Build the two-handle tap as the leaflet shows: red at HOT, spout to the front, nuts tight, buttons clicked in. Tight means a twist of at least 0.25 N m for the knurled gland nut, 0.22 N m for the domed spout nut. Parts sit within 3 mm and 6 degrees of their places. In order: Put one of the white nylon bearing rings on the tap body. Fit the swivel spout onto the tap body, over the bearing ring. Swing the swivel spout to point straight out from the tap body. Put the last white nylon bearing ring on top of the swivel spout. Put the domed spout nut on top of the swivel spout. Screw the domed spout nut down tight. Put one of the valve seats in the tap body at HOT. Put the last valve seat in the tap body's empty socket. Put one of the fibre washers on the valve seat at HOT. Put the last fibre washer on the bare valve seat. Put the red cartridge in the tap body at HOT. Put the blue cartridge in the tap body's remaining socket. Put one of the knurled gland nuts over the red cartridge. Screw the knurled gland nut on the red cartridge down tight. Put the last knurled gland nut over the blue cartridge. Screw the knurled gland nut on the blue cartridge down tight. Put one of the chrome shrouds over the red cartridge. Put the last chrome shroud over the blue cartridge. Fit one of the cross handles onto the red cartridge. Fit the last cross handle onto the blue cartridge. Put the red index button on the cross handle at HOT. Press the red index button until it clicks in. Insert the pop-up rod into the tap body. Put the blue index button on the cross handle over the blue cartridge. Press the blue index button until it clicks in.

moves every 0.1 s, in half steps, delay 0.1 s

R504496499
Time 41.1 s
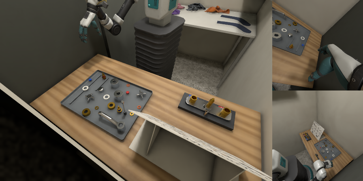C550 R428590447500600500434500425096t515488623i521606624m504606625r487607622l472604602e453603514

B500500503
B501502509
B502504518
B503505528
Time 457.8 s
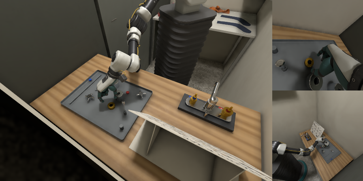C550 R459629353504599488405500468035t515512625i515581626m506544574r490540566l479539560e501574447

R511530482501494502500
R511536482501494502500
R507534489
R505526496500498500500
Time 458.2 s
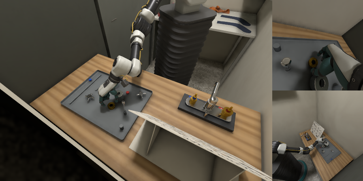C550 R460635350504599489407500464035t515512625i515581626m506544574r490540566l479539560e508576441

R503512501
hold
hold
hold
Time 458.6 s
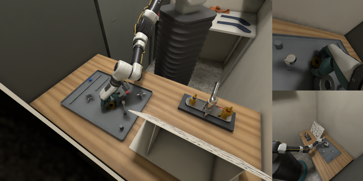C550 R461640349504599489407500463035t515512625i515581626m506544574r490540566l479539560e511576438

hold
Rt500505500i500495500
hold
Rt500505500i500495500
Rt500504500i500494500
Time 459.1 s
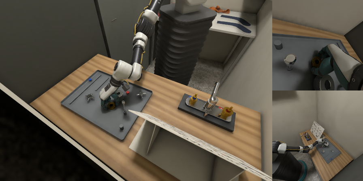C550 R461640349504599489407500463029t515516625i515577626m506544574r490540566l479539560e511576439

Rt500504500i500494500
Rt500504500i500494500
Rt500501500i500498500
Rt500504499i500495499m500500499
Rt501509499i501491498m500500497r500500497l500500498
Rt501512498i501488497l501500497
Rm500500497r500500497
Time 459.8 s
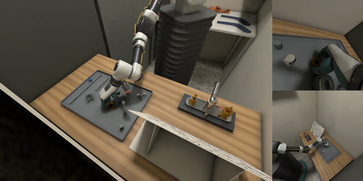C550 R461640349504599489407500463023t515519624i515571626m506544573r490540565l479539559e511576439

Rt501513497i501487497m500500497r500500497l501501497
R501492504m500500497r500500497
R501476504m500500497r500500497l500500498
R501454504t500512498m500500497r500500497l500500498
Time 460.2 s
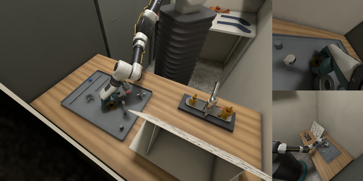C550 R461639349504599489407500463022t515520624i515570625m506544569r490540561l479540555e511576439

R503434503
R503422503m500500497r500501497l500501498
R507414502500498500500
R516412503500494500500
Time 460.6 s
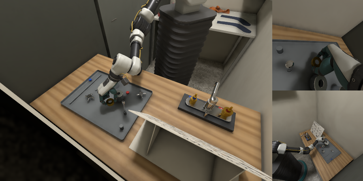C550 R461629349504599489407500463022t515520624i515570625m506544566r491540558l479540553e505574443

R537420502500488500500m500501498r499501499l500501499
R558428501500482500500
R580446500500474500500
R599468500502468499500r500502499l500500499
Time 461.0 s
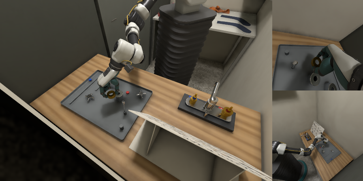C550 R469612349505599489411499455023t515520624i515570625m506545563r490542557l478542552e495569448

R610486500501466497500
R614494499499464498500
R614496499500464500500
R616498498500462500500
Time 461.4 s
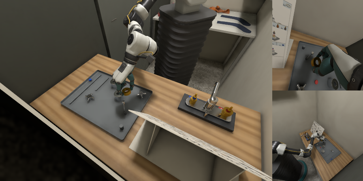C550 R491609349508599491424500435023t515520624i515570625m506545563r490543556l478542551e499574450

R614496499500464500500
R614496499499464498500
R616496498499464498500
R616496498500462500500
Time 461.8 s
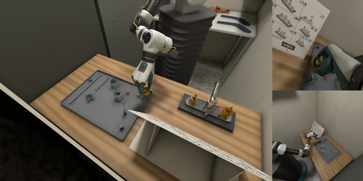C550 R511609348509599493441500420023t515520624i515570625m506545563r490543556l478542551e506581450

R616496498500462500500
R616496498500462500500
R614498499500464500500
R614496499500464500500
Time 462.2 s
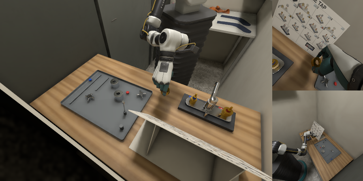C550 R535609348511599495464500407023t515520624i515570625m506545563r490543556l478542551e522589448

R614496499499464498500
R610498500499464498500
R604508500500466500500
R589518501500472500500
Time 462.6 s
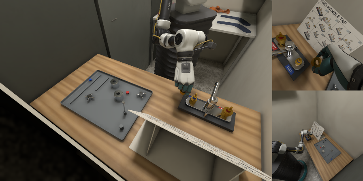C550 R560610347512599499492500400023t515520624i515570625m506545563r490543556l478542551e544593445

R556526502500482500500
R524528502
R503520503
R501512502
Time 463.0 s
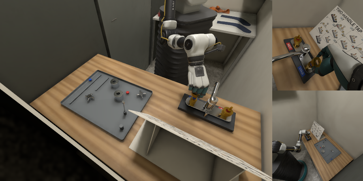C550 R570615347512599500503500400023t515520624i515570625m506545563r490543556l478542551e550594445

hold
hold
hold
hold
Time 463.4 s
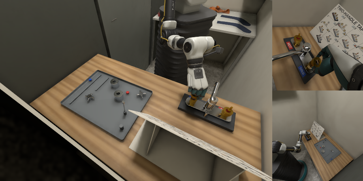C550 R570617347512599500503500400023t515520624i515570625m506545563r490543556l478542551e550595446

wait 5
R501498504
R501502504
R501506502
R501508502
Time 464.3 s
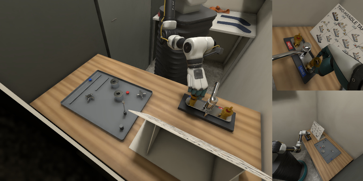C550 R570618347512599500502500400023t515520624i515570625m506545563r490543556l478542551e550595446

R501508502
R501506502
R501506502
R501506504
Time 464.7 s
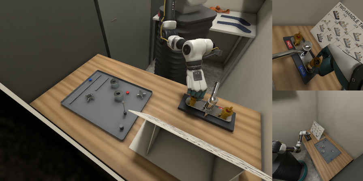C550 R570620347512599500503500400023t515520624i515570625m506545563r490543556l478542551e550595447

R501508504
R501508502
R501508502
R501508504
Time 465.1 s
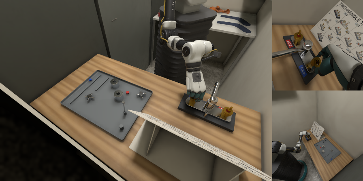C550 R570622347512599500503500400023t515519624i515570625m506545563r490543556l478542551e550595447

R501496502
hold
R501496502
hold
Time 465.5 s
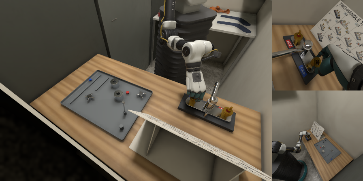C550 R570622347512599500503500400023t515519624i515570625m506545563r490543556l478542551e550595447

hold
hold
R501486504
R501476504
R501476502
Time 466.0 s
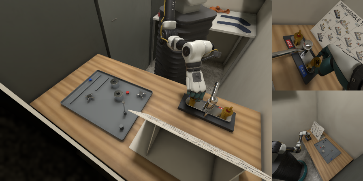C550 R570621347512599500503500400023t515519624i515570625m506545563r490543556l478542551e550595447

hold
hold
hold
hold
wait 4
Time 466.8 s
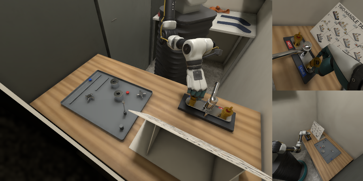C550 R570619347512599500502500400023t515519624i515570625m506545563r490543556l478542551e550595447

R503498501
R503502501
R503506501
R503508503
R501508504
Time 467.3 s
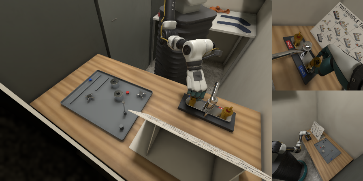C550 R570620347512599500503500400023t515519624i515570625m506545563r490543556l478542551e550595447

R501506504
R501508502
R501508502
R501496502
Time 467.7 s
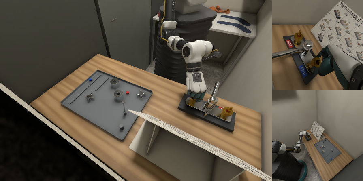C550 R570622347512599500503500400023t515519624i515570625m506545563r490543556l478542551e550595447

hold
hold
hold
hold
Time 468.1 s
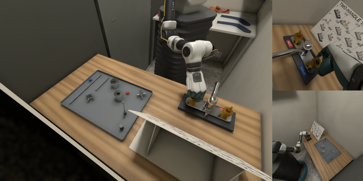C550 R570622347512599500503500400023t515519624i515570625m506545563r490543556l478542551e550595447

hold
R501496504
R501484504
R501476504
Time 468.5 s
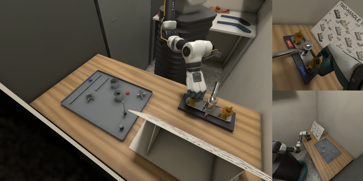C550 R570622347512599500502500400023t515519624i515570625m506545563r490543556l478542551e550595447

R501476502
hold
R503494501500498500500
hold
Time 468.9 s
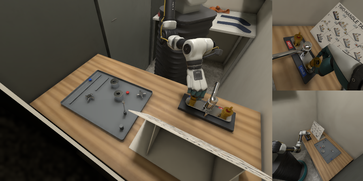C550 R570619347512599500503500400023t515519624i515570625m506545563r490543556l478542551e550595447

R501496502
hold
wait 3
R503498503
R505500502
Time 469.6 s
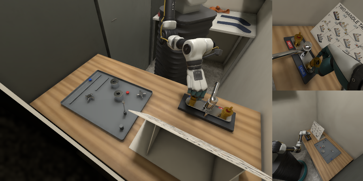C550 R570619347512599500503500400023t515519624i515570625m506545563r490543556l478542551e550595446

R507504502
R507504502
R505506502
R501506504
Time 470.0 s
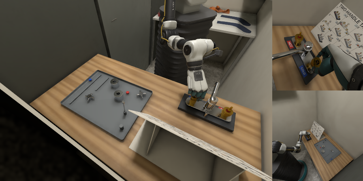C550 R571620347512599500503500400023t515519624i515570625m506545563r490543556l478542551e551595447

R501508504
R501506502
R501506502
R499504503
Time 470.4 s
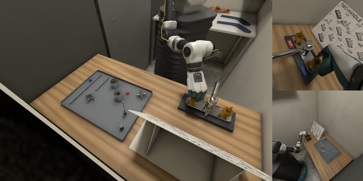C550 R571622347512599501503500400023t515519624i515570625m506545563r490543556l478542551e551595447

R499506503
R499506503
hold
Rt500513498i502489498
